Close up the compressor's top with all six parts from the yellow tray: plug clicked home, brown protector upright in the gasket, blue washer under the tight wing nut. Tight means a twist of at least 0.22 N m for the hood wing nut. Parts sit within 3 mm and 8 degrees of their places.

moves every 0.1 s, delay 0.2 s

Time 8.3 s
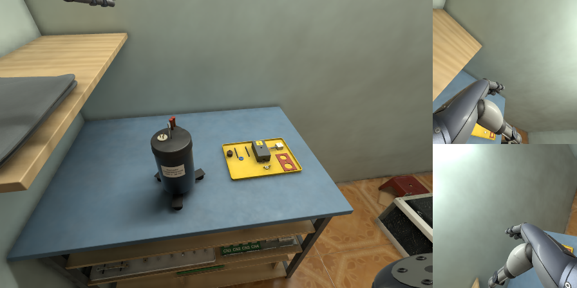C541 R540491348433506574573520565096t515488623i521606624m504606625r487607622l472604602e620512265 L457497362593516534537470412096t515512623i521394624m504394625r487393622l472396602e387519261 E477541

hold
R500497500 L500497500
R500490500e500490500 L500490500e500491500
R500482500e500482500 L500482499e500481500
R500479499e500479500 L500478499e500478500
R500481499e501481501 L500481499e500481500
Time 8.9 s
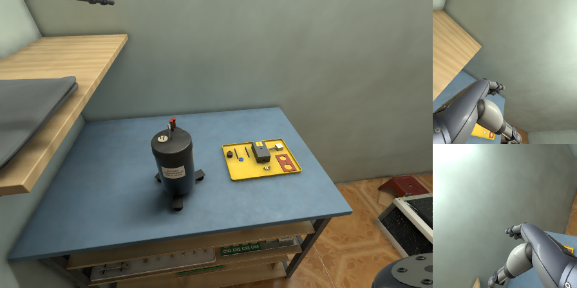C541 R540490348433506574574520565096t515488623i521606624m504606625r487607622l472604602e620513265 L457496362593516534537470412096t515512623i521394624m504394625r487393622l472396602e387520261 E477541

R500487500e501486501 L500487500e499486500
hold
hold
hold
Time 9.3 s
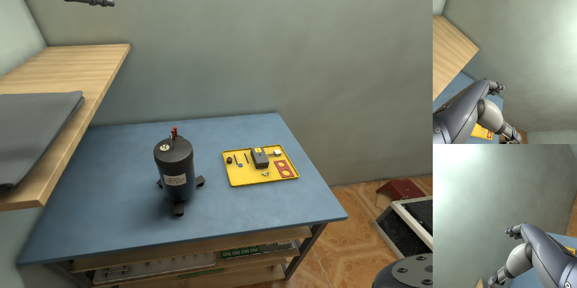C541 R540491348433506574573520565096t515488623i521606624m504606625r487607622l472604602e620513265 L457497362593516534537470412096t515512623i521394624m504394625r487393622l472396602e387519261 E477541

hold
hold
B500500499
B500500494
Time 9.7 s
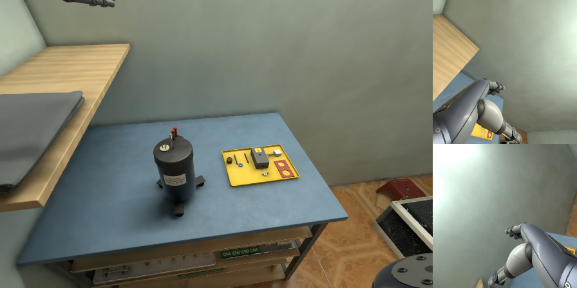C541 R540491348433506574573520565096t515488623i521606624m504606625r487607622l472604602e620512265 L457497362593516534537470412096t515512623i521394624m504394625r487393622l472396602e387519261 E477541

B500500486
B500500478
R502500499 L502500500 B500500470
B500500463
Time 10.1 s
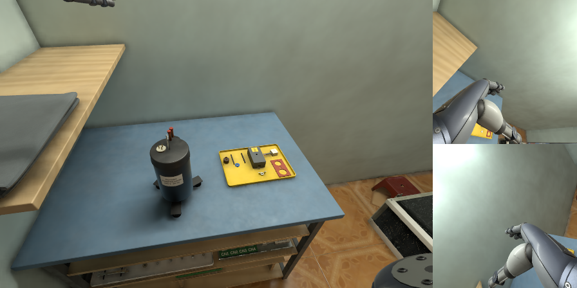C541 R540491348433506574574520565096t515488623i521606624m504606625r487607622l472604602e621512265 L457497362593515534537470412096t515512623i521394624m504394625r487393622l472396602e387519261 E477541

L502500500 B500500456
B500500449
L501500500 B500500443
B500500438
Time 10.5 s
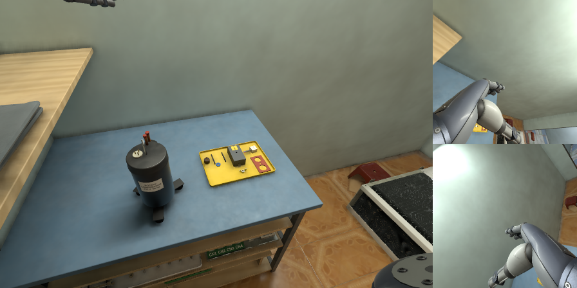C541 R541491348433506574574520565096t515488623i521606624m504606625r487607622l472604602e619513267 L458497362593516534537470412096t515512623i521394624m504394625r487393622l472396602e386519258 E477541

B500500433
R502500499 B500500428
L501499500 B500500424
B500500422
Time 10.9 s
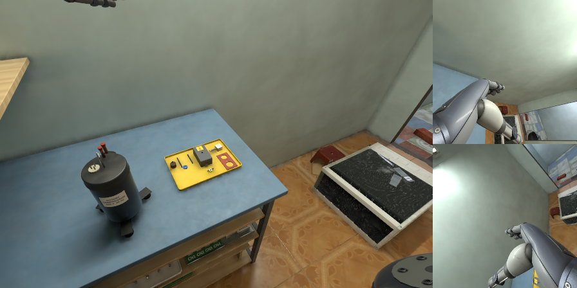C541 R541491348433506574573520565096t515488623i521606624m504606625r487607622l472604602e619513268 L458497362593516534537470412096t515512623i521394624m504394625r487393622l472396602e386519258 E477541

B500500420
B500500418
L500500499 B500500417
B500500417
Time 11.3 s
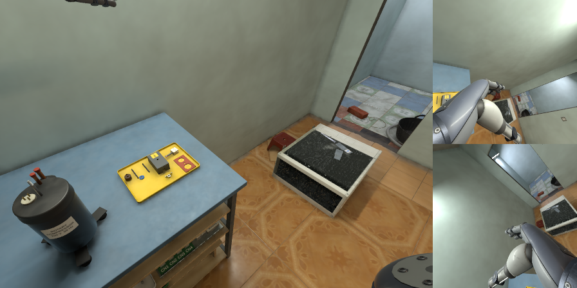C541 R541491348433506574573520565096t515488623i521606624m504606625r487607622l472604602e619513269 L458497362593516534537470412096t515512623i521394624m504394625r487393622l472396602e386519257 E477541

B500500418
B500500420
B500500423
B500500426
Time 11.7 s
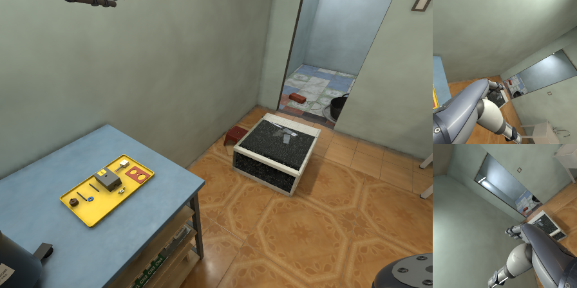C541 R541491348433506574573521565096t515488623i521606624m504606625r487607622l472604602e621513265 L458497362593516534537470412096t515512623i521394624m504394625r487393622l472396602e387519261 E477541

B500500430
B500500435
R499499500 L499499499 B500500440
B500500446
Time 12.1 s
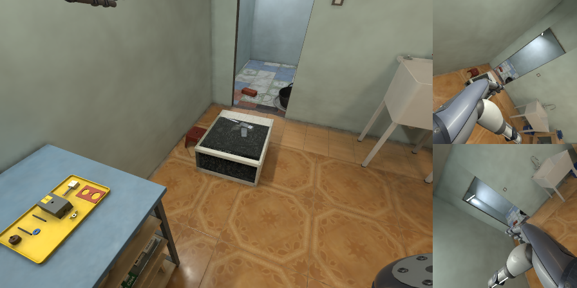C541 R541491348433506574573520565096t515488623i521606624m504606625r487607622l472604602e621513265 L458497362593516534537470412096t515512623i521394624m504394625r487393622l472396602e387519261 E477541

B500500452
B500500459
B500500466
R499500500 L498500499 B500500474
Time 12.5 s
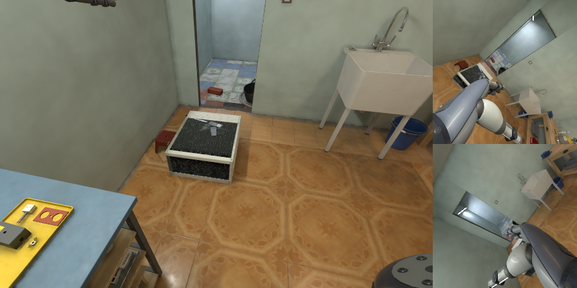C541 R541491348433506574573520565096t515488623i521606624m504606625r487607622l472604602e620513265 L458497362593516534537470412096t515512623i521394624m504394625r487393622l472396602e387519261 E477541

R498500500 B500500482
B500500490
B502500494
B509500489
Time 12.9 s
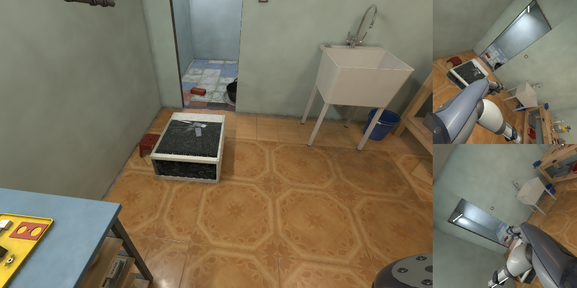C541 R541491348433506574573520565096t515488623i521606624m504606625r487607622l472604602e620512265 L457497362593516534537470412096t515512623i521394624m504394625r487393622l472396602e387519261 E477541

L499501501 B520500475
L500502504 B531499459
B540498446
R501502506 L502503507 B548497438
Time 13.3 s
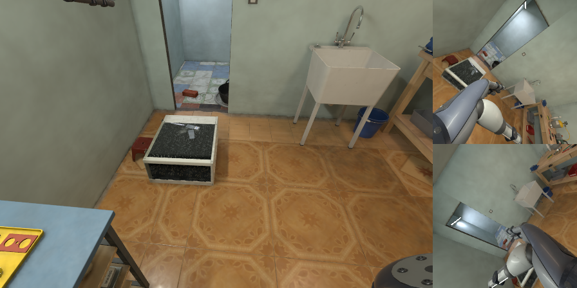C540 R541490348433506574574520565096t515488623i521606624m504606625r487607622l472604602e620512267 L457496362593515534537470412096t515512623i521394624m504394625r487393622l472396602e387519262 E477541

B553497433
R502500500 L502500501 B555497431
B554497431
B550497434
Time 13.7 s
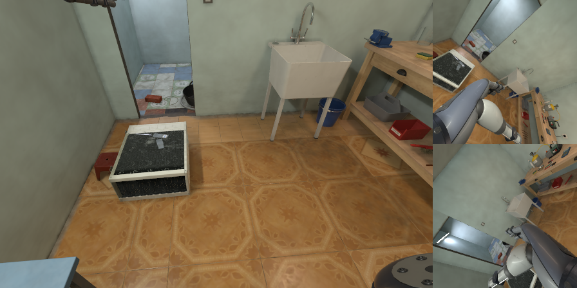C541 R541491348433506574574520565096t515488623i521606624m504606625r487607622l472604602e620512265 L458497362593516534537470412096t515512623i521394624m504394625r487393622l472396602e387519255 E477541

B544497442
R502500498 B536498453
R501499497 L501498496 B526499468
B515499482
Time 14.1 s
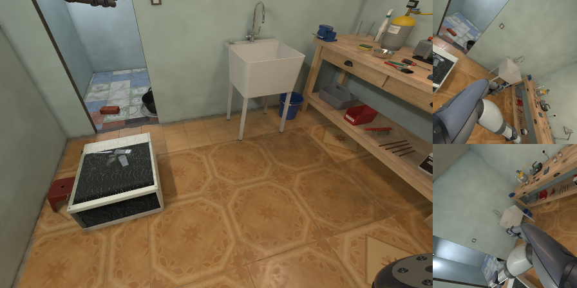C541 R541491348433506574573521565096t515488623i521606624m504606625r487607622l472604602e621513264 L458497362593516534537470412096t515512623i521394624m504394625r487393622l472396602e387519260 E477541

L498497494 B505499496
R498498495 B501499506
L499498496 B503499514
B505499522
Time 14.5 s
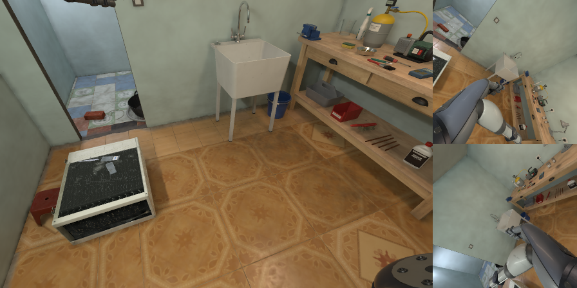C541 R540491348433506574573520565096t515488623i521606624m504606625r487607622l472604602e620512265 L457497362593516534537470412096t515512623i521394624m504394625r487393622l472396602e387519261 E477541

L498502504 B507500530
L497502503 B509500537
B511500544
R498499498 B512500551
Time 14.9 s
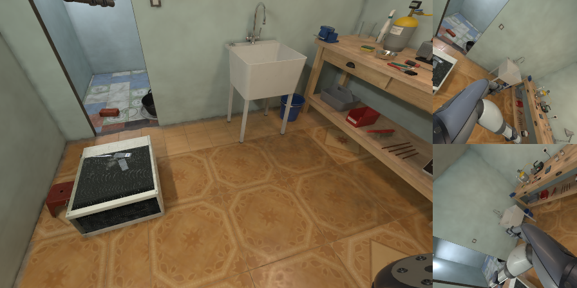C541 R540491348433506574573521565096t515488623i521606624m504606625r487607622l472604602e620512265 L457497362593516534537470412096t515512623i521394624m504394625r487393622l472396602e387519260 E477541

B514500557
B515500562
R499500502 L498501501 B517500568
B518501573
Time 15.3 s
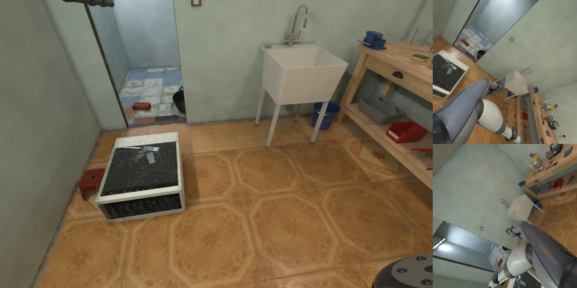C541 R540491348433506574573520565096t515488623i521606624m504606625r487607622l472604602e620512265 L457497362593516534537470412096t515512623i521394624m504394625r487393622l472396602e387519261 E477541

R498500500 B519501578
B519501581
B520501584
B521501586
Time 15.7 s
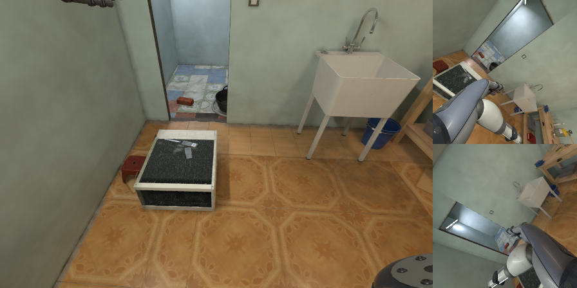C541 R540491348433506574573521565096t515488623i521606624m504606625r487607622l472604602e622512261 L457497362593516534537470412096t515512623i521394624m504394625r487393622l472396602e388519263 E477541

B521502587
B521502588
B521502586
B521502584
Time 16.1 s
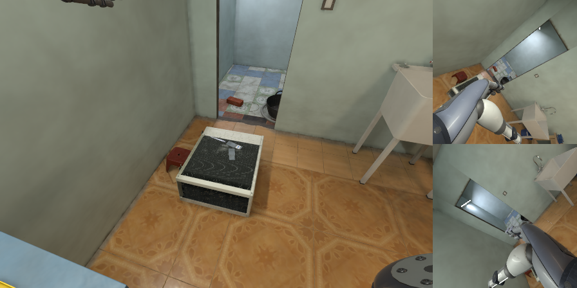C541 R540491348433506574573521565096t515488623i521606624m504606625r487607622l472604602e622512260 L457497362593516534537470412096t515512623i521394624m504394625r487393622l472396602e388519263 E477541

B520502583
B520502580
B519501576
B518501572
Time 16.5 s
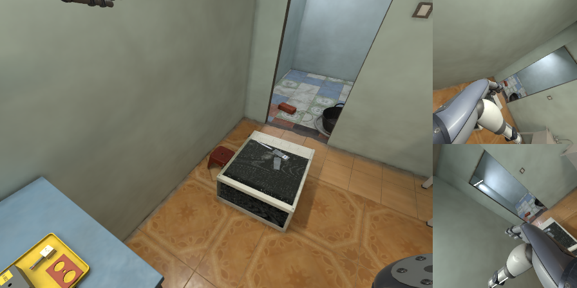C541 R540491348433506574573520565096t515488623i521606624m504606625r487607622l472604602e622512260 L457497362593516534537470412096t515512623i521394624m504394625r487393622l472396602e388519263 E477541

B517501568
B515501563
B514501556
R501499498 B513501549
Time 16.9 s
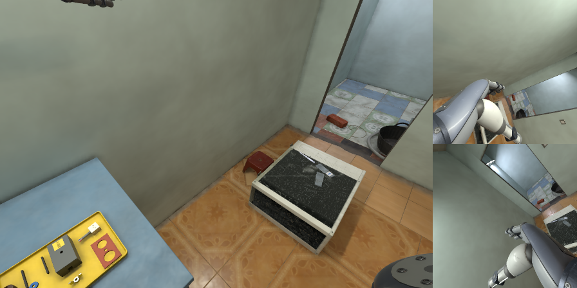C541 R540491348433506574574520565096t515488623i521606624m504606625r487607622l472604602e620512265 L457497362593516534537470412096t515512623i521394624m504394625r487393622l472396602e387519260 E477541

L502499499 B511501542
B509501536
R502500499 B507501528
B505501520
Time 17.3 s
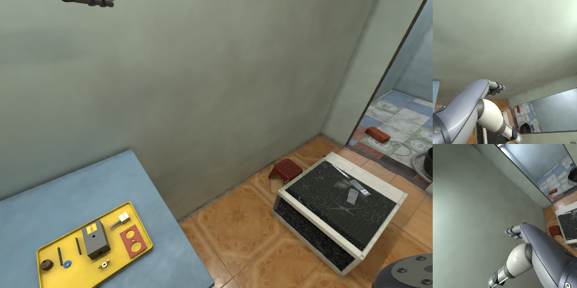C541 R540491348433506574574520565096t515488623i521606624m504606625r487607622l472604602e620512265 L457497362593516534537470412096t515512623i521394624m504394625r487393622l472396602e387519260 E477541

B503501512
R502500499 L502500500 B501500505
L502500500
hold
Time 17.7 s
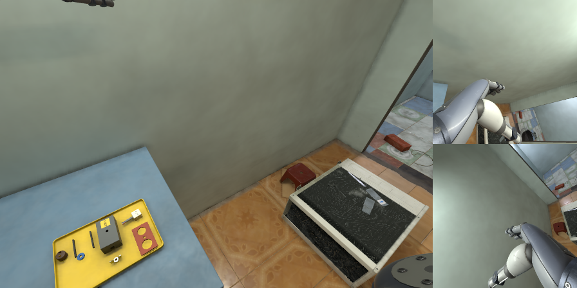C541 R540491348433506574574520565096t515488623i521606624m504606625r487607622l472604602e620512265 L457497362593516534537470412096t515512623i521394624m504394625r487393622l472396602e387519261 E477541

hold
hold
hold
R500499500 L500499500
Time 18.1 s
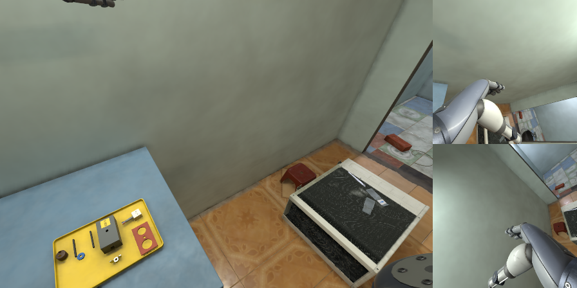C541 R540491348433506574573520565096t515488623i521606624m504606625r487607622l472604602e620512265 L457497362593516534537470412096t515512623i521394624m504394625r487393622l472396602e387519261 E477541

R500494500e500494500 L500494500e500494500
R500487500e500487500 L501487499e500487500
R500481499e500482500 L500481499e500482500
R500477499e499478499 L499476499e501479501
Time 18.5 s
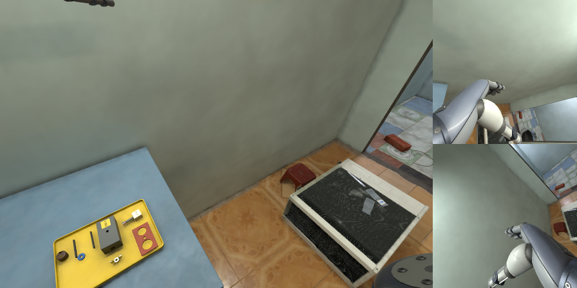C541 R540490348433506574573520565096t515488623i521606624m504606625r487607622l472604602e620512265 L457497362593516534537470412096t515512623i521394624m504394625r487393622l472396602e387519261 E477541

R500475499e499476499 L500475500e502477501
R500476500e499477499 L500476500e501477500
R500479500e500479500 L500479500e500479500
R500480500e500480501 L500480500e500480500
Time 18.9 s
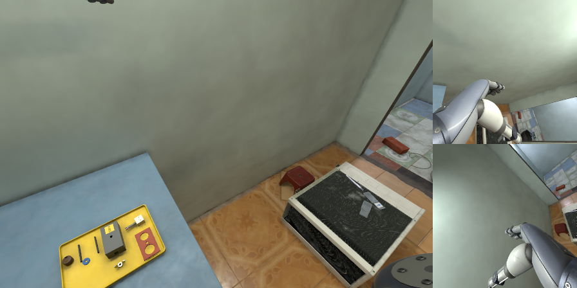C541 R541489348433506574574520565096t515488623i521606624m504606625r487607622l472604602e620511265 L457495362593516534537470412096t515512623i521394624m504394625r487393622l472396602e388519261 E477541

R500480500e500480500 L500480500e500480500
R500480500e500480500 L500480500e500480500
R500479500e500480500 L500479500e500480500
R500479499e500480500 L500479500e500480500
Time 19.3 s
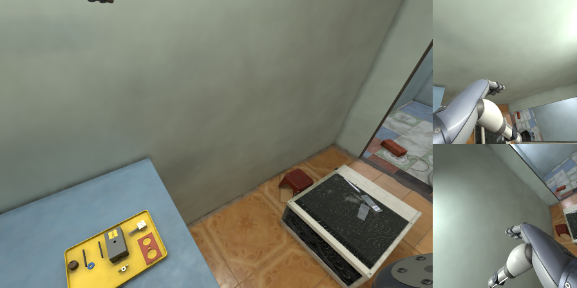C541 R541489348433506574574520565096t515488623i521606624m504606625r487607622l472604602e620511265 L457495362593516534537470412096t515512623i521394624m504394625r487393622l472396602e388519261 E477541

R500480500e500480500 L500480500e499480500
R500480500e500480500 L500480499e499479499
R500482500e501481501 L499482499e499480499
R499486499e502484502 L499486500e498483499
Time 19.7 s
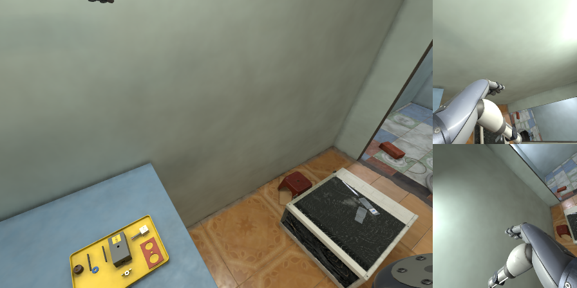C541 R541489348433506574574520565096t515488623i521606624m504606625r487607622l472604602e620512265 L457495362593516534537470412096t515512623i521394624m504394625r487393622l472396602e388520261 E477541

Re501491502 L500493500e498490500
R500499500
hold
hold
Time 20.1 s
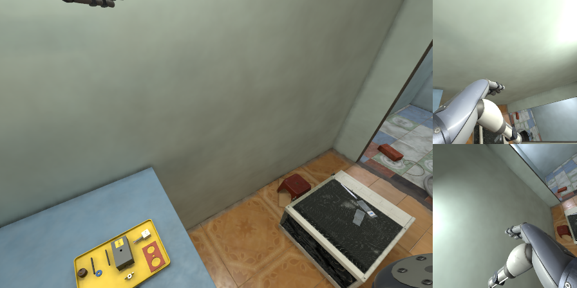C541 R540491348433506574573520565096t515488623i521606624m504606625r487607622l472604602e620513265 L457497362593516534537470412096t515512623i521394624m504394625r487393622l472396602e387519261 E477541

hold
hold
E511502
R500499500 E536506
E569511
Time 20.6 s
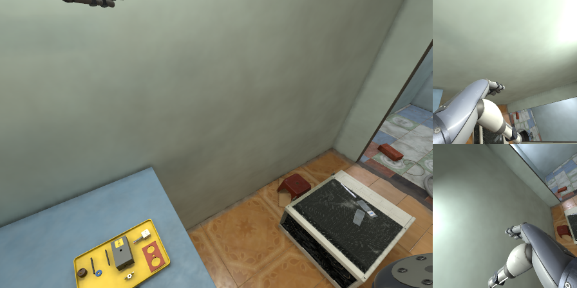C541 R540491348433506574573520565096t515488623i521606624m504606625r487607622l472604602e620513265 L457497362593516534537470412096t515512623i521394624m504394625r487393622l472396602e387519261 E477541

E601516
L500500500 E623520
E633522
E628521
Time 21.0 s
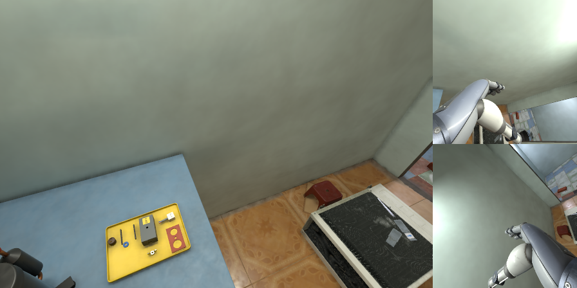C543 R568490335453506588587520545096t515488623i521606624m504606625r487607622l472604602e626512236 L490496368598516511515470406096t515512623i521394624m504394625r487393622l472396602e398518287 E491543

E608518
E576513
hold
hold
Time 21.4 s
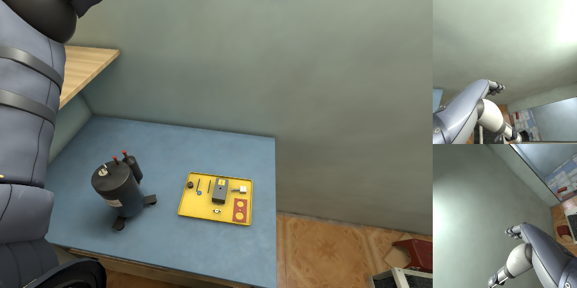C548 R614488284506506600598520493096t515488623i521606624m504606625r487607622l472604602e610510169 L565494353589516458464470412096t515512623i521394624m504394625r487393622l472396602e444517332 E523548

hold
hold
hold
hold
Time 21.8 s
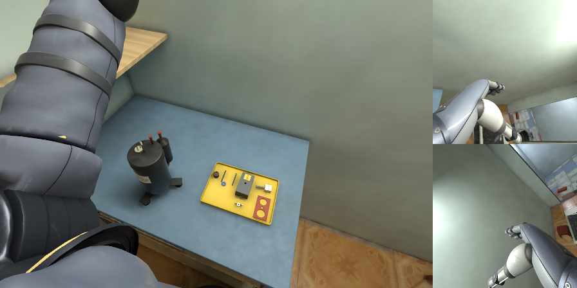C549 R620487267520506598596520479096t515488623i521606624m504606625r487607622l472604602e601509154 L582494343582516445451470418096t515512623i521394624m504394625r487393622l472396602e459516340 E531550

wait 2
Li498500500m500512501r500507501l500501500
Li496500500m500543488r500533498l502518507
Li495500500m502559464r502562474l505549500
Lm502545454r502556453l507563475
Li498500500m502521464r503532451l505546453
Ll503518460
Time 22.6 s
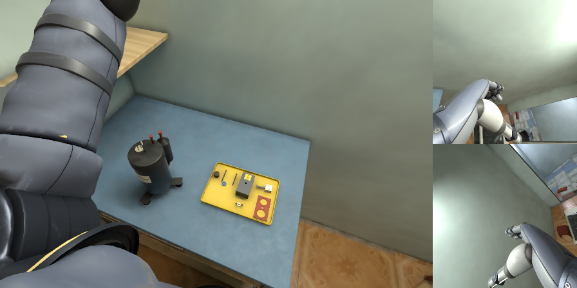C550 R620487267520506598596520479096t515488623i521606624m504606625r487607622l472604602e600509154 L582494342582516445451470418082t515512623i518394624m504436614r487428618l473416609e459516340 E531550

Lm500502493r500501490l500501479
Lm500501496l501500496
Lt500493501i499507501r500500496l501499497
Lt500488501i499511501
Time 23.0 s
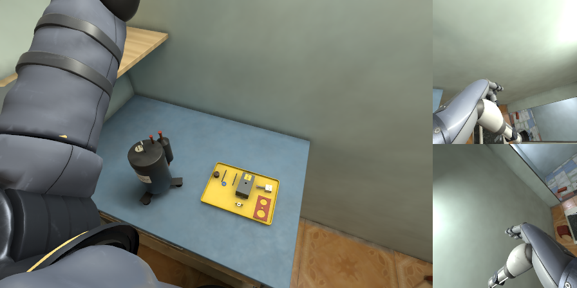C550 R620487267520506598596520479096t515488623i521606624m504606625r487607622l472604602e600509154 L582494343582516445451470418072t515512623i516395624m506456577r490460570l478462562e459516340 E531550

Lt500487501i500512501l500499498
L500501500t500489498i500513493
Lt500489492i500513487
Lt501486483i501513483
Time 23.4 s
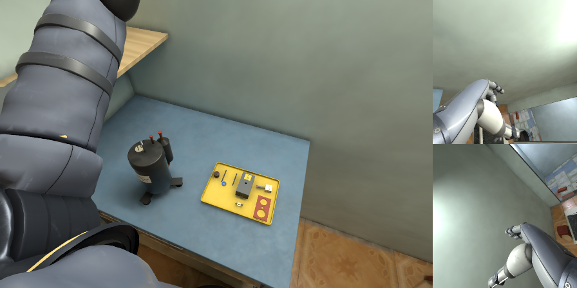C550 R620487267520506598596520479096t515488623i521606624m504606625r487607622l472604602e600509154 L582494343582516445451470418055t515501624i515405625m506457575r490460566l479461560e459516340 E531550

Li501510489
Lt501489489i502510494
Lt500491496i501506499
Lt500495498i501503498m500500499r500500499l500500499
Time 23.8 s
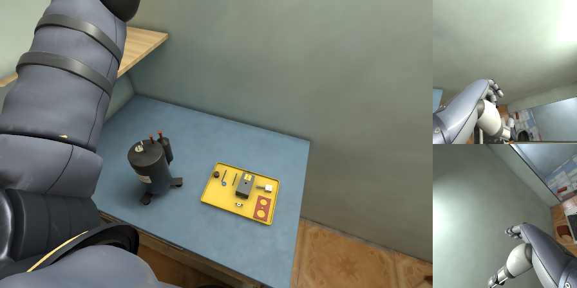C550 R620487267520506598596520479096t515488623i521606624m504606625r487607622l472604602e600509154 L582494343582516445451470418029t517485609i516424608m506457575r490460566l479461560e459516340 E531550

Lt499500500i500502500r500499500l501500500
Lt500499500i500502500
Li500502501
Lt501496500
Lt501495499i501505499m500500499r500500499l500500499
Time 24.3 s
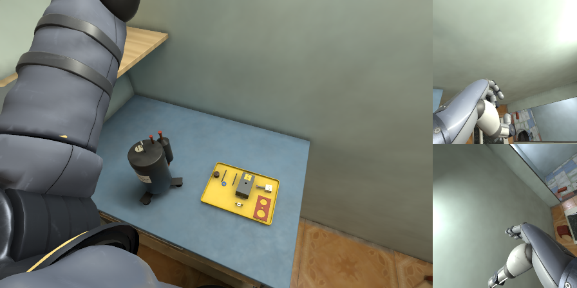C550 R620487267520506598596520479096t515488623i521606624m504606625r487607622l472604602e600509154 L582494343582516445451470418020t516478607i517430607m506457574r490460566l479461560e459516340 E531550

Lt500498500i500501500m500499500r500501500l499500500
Lt500498499i500504499r500500499l500500499
Lt500501501i500498501m500500501r500500501l500500501
Lt500501500l501500500
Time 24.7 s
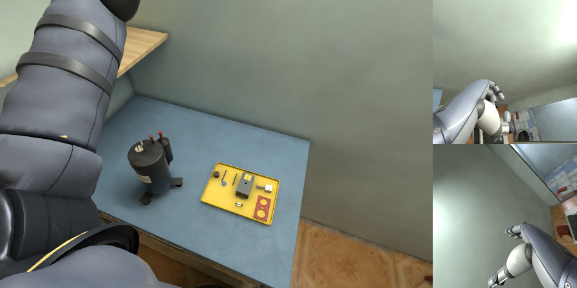C550 R620487267520506598596520479096t515488623i521606624m504606625r487607622l472604602e600509154 L582494343582516445451470418014t517474606i517433607m506456574r490460566l479461559e459516340 E531550

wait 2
Lr500500499
L501502500501500500500
L503507501503501501500
L505514501505501501500e505511504
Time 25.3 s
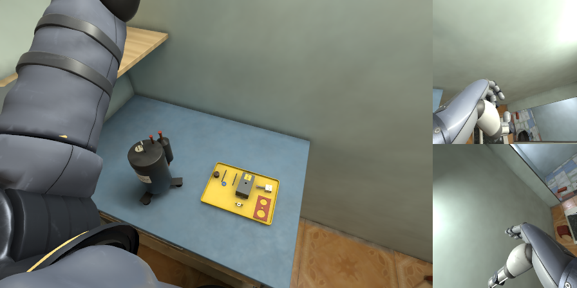C550 R620487267520506598596520479096t515488623i521606624m504606625r487607622l472604602e600509154 L582494343582516445451470418016t517475606i518431608m506457574r490460566l479461559e459516340 E531550

L507520502507502501500e506515505
L509526502509502501500e508519506
L511531503511503502500e509522506
L512535502513503502500e510526506
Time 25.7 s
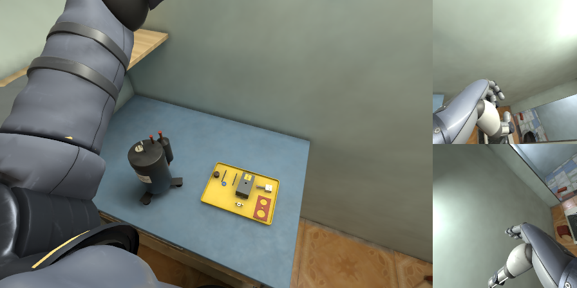C549 R620487267520506598596520479096t515488623i521606624m504606625r487607622l472604602e600509154 L585503343580523445450478417016t517475606i518431608m506457574r490460566l479461559e462522342 E531550

L512539502515503501500e511530506
L513543501517504501500e511535505
L512546501518504501500e511539504
L511549501519504501500e511543502
